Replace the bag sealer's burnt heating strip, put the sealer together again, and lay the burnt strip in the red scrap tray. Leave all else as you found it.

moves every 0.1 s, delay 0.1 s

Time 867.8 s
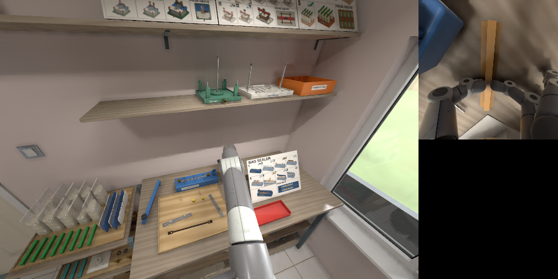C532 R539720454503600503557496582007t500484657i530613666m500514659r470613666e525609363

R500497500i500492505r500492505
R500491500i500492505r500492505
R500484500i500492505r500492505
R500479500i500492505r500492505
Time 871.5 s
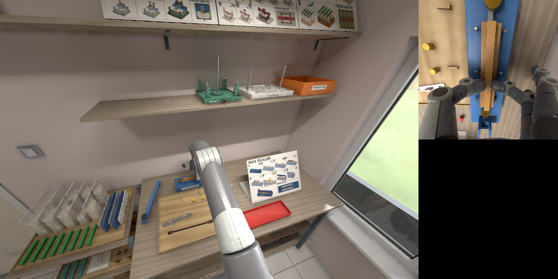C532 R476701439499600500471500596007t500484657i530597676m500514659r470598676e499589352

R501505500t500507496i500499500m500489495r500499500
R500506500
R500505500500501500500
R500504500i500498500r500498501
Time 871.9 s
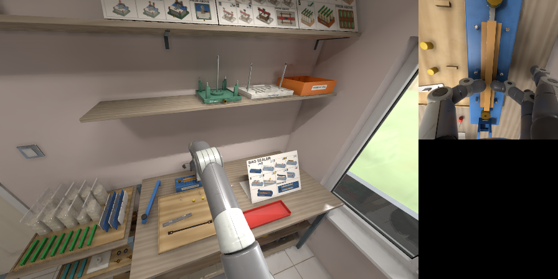C532 R477703438499600500470500595007t500484657i530596676m500514659r470596676e499590353

R500503500
R500503500
R500502500
hold
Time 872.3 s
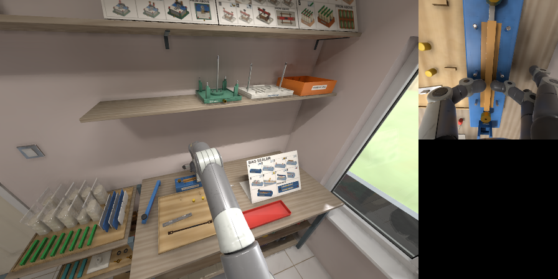C532 R477705438499600500471500596007t500484657i530594676m500514659r470595677e499591353

hold
Rt500504498m500494498
Rt500500501m500499500
Rt500498500m500501500
Rt500497500m500503500
Rt500497499
Ri500502499m500503500r500502499
Rt500498500
hold
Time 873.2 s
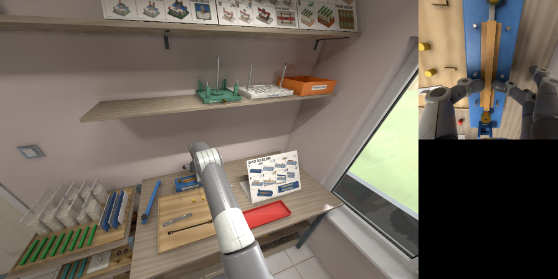C532 R477705438499600500471500596013t500480657i530595676m500517659r470595676e499591353

Rm500502500
Rm500502501
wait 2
R500492499
R499478498
R497471488t500501501i500529482m500499500r500528481
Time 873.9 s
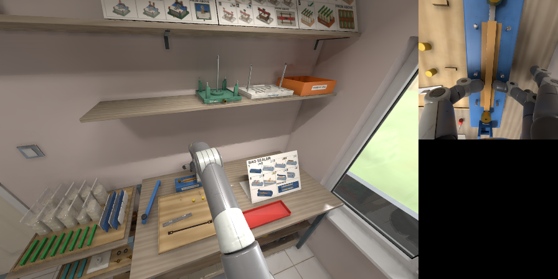C532 R477702438499600500471500596016t500479657i530596675m500519660r470596676e499588351

R493475473501499500500t500503500i500525485m500495498r500525484
R490485461501498500500t500501500i500522485m500498499r500522484
R489494454501498500500t500504499i500503497m500494498r500504497
R488499451501498500500t500501500i500504497m500499500r500504497
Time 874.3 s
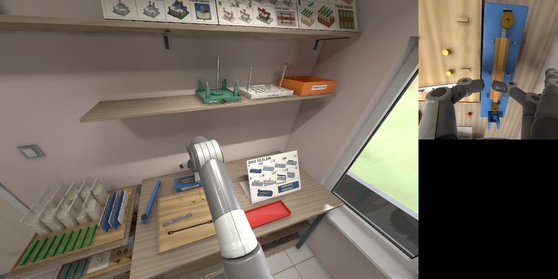C532 R474694428499600502469498595012t500481657i530621660m500516659r470620660e498575344

R488499451501498500500t500503499i500497502m500495498r500498502
R488499452500498500500t500499501i500503497m500502502r500503498
R488500451500498500500t500499501
R488501451501498500500
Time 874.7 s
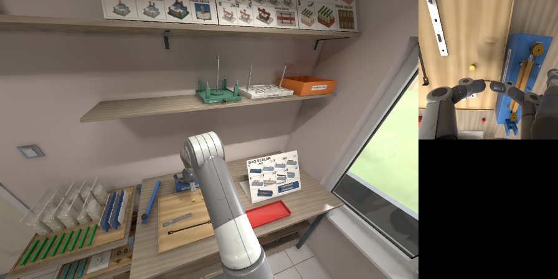C532 R468693406498600504466495594007t500483657i530621660m500513658r470622659e496561332

R488500451501497500500
R488502453
R489506455500498500500
R490514461501498500500
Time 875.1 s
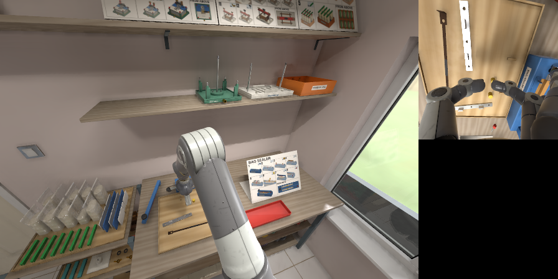C532 R462694382497600507463493593011t500482658i530624657m500516660r470625657e493550318

R493523471
R496528483500499500500
R498528493
R499519497
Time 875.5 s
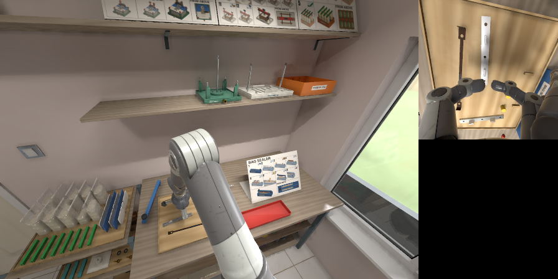C532 R460703371497600508461492592011t500482658i530624657m500516660r470625657e490552317

R500508499
hold
hold
hold
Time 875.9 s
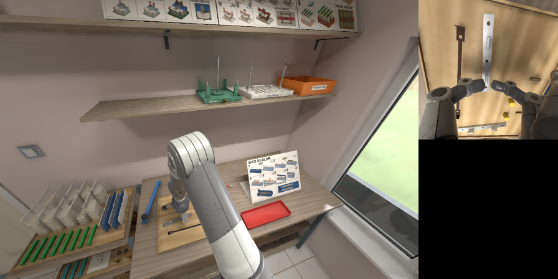C532 R460708370497600508461492592011t500482658i530624657m500516660r470625657e488555320

R500505500
R501510500499500501500
R501512501
R501511501
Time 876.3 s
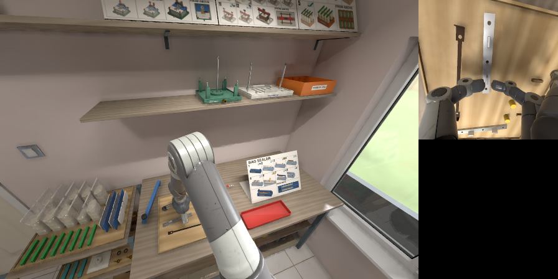C532 R460710370497600507461492592011t500482658i530624657m500516660r470625657e488556322

R500510500
R500509499
R500505500
R500501500
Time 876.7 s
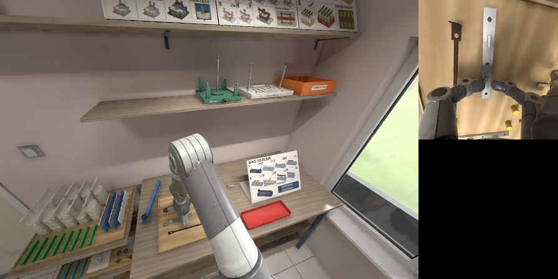C532 R460715370497600507461493592011t500482658i530624657m500516660r470625657e487559325

hold
Rt500504500m500496500
Rt500505500m500495500
Rt500505500m500495500
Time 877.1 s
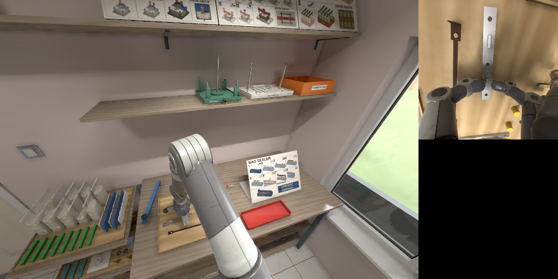C532 R460715370496600507461492592010t500482658i530624657m500515660r470625657e486560325

Rt500504500m500495500
Rt500499500m500499500
Rt500505497i500497503m500490494r500497502
Rt500511492i500495504m500480486r500494505
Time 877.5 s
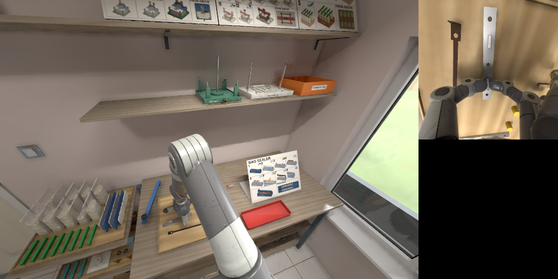C532 R460715370496600507461492592002t500486658i530624657m500511661r470625657e486560325

Rt500516489i500493506m500474481r500493506
Ri500492506r500492506
Rt500516490i500492506m500475483r500492506
Ri500492506r500492506
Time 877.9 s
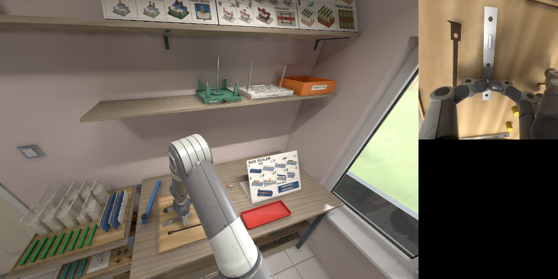C532 R460715370496600507461492592000t500487657i530616663m500509659r470616664e486560325

Ri500492505r500492505
R500499500i500492505r500492505
R500493500i500492505m500475482r500492505
R500487500i500492505r500492505
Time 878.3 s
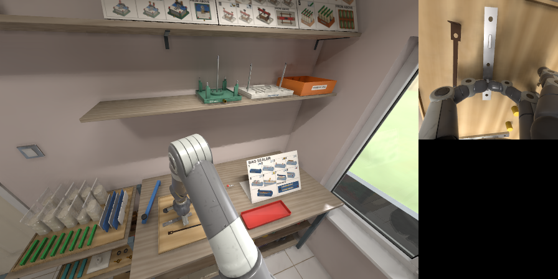C532 R460715370496600507461492592000t500487657i530607670m500509659r470606671e487560325

R500482500i500492504r500493504
R500482500i500492504
R500488500
hold
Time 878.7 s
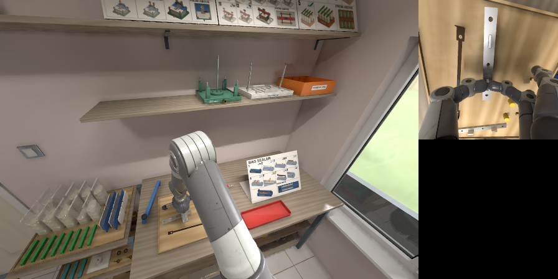C532 R460707370496600507461492592000t500487657i530597675m500509659r470599675e489555320

hold
Ri500499501r500498500
R500497501
R501482502r500498501
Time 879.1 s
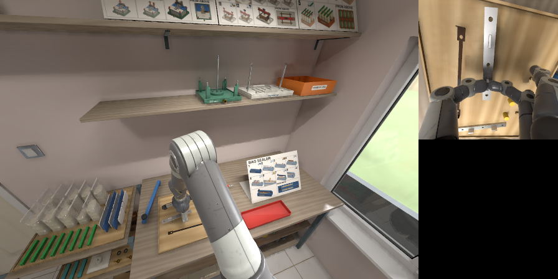C532 R460707370496600507461492592000t500487657i530595676m500509659r470596675e489554320

R502467505
R504461514500501500500
R506463525
R509473537499502499500
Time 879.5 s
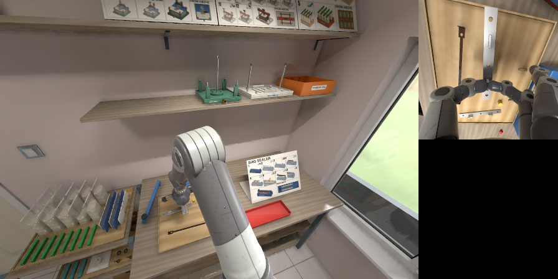C532 R461693375496600507462492592000t500487657i530595677m500509659r470596676e494549316

R511484546
R512493552499502500500
R513499554499503500500
R514500553499503500500
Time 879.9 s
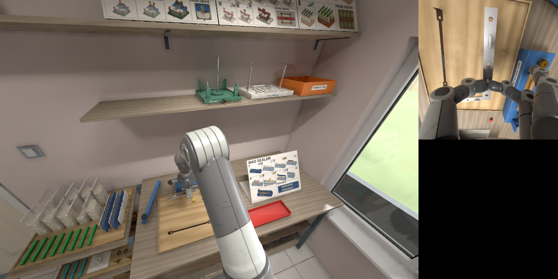C532 R466687396497600506465494593000t500487657i530595677m500509659r470596676e497552322

R513500553
R513500553500502501500
R513500553500503501500
R514500554
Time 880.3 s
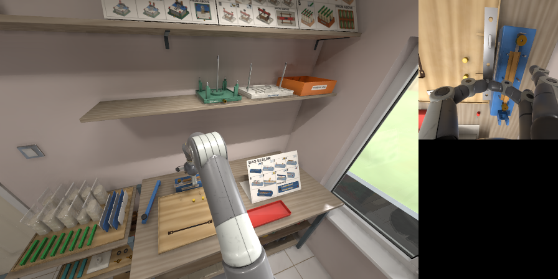C532 R472687420497600504468496595000t500487657i530595677m500509659r470596676e499563335

R513501552500502500500
R511506546
R509513538501502500500
R505519523
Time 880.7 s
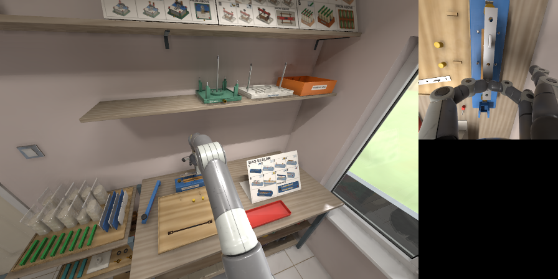C532 R477689441498600503471497596000t500487657i530595677m500509659r470596676e501581349

R502521508
R500513501
hold
hold
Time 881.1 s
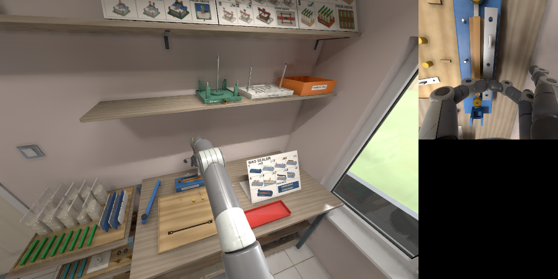C532 R478696445498600503472496596000t500487657i530595677m500509659r470596676e501591354

hold
hold
hold
R500503500
R499506499499500501500
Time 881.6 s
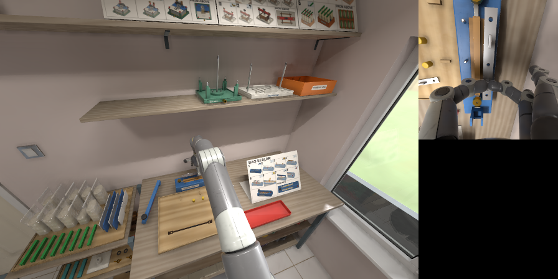C532 R478696445498600504472496596000t500487657i530595677m500509659r470596676e501590353

R499508500
R501507500
R500508499
R500508500
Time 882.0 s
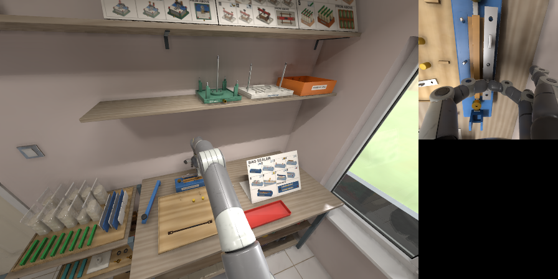C532 R478699445497600503472496596000t500487657i530595677m500509659r470596676e501593354

R500507500
R500506500
R500504500
hold
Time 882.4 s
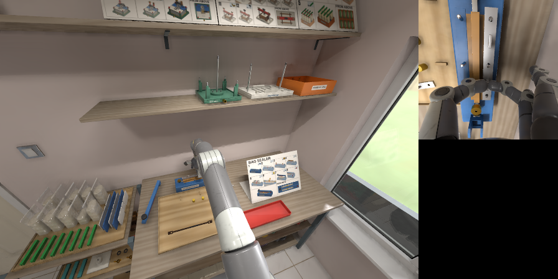C532 R478702445497600503472496596000t500487657i530595677m500509659r470596676e501594355

hold
Rt500513492m500481488r500499500
Rt500504498m500493497r500499500
Rt500499500m500501500r500501500
Rt500498500m500502500r500501500
Rt500497500m500503500
Rt500496500m500503500
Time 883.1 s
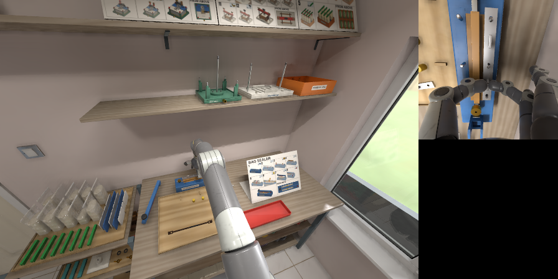C532 R478702445497600503472496596002t500486657i530595677m500511660r470596676e501594355

Rt500496500m500503500
Rt500496500
hold
Rt500497501
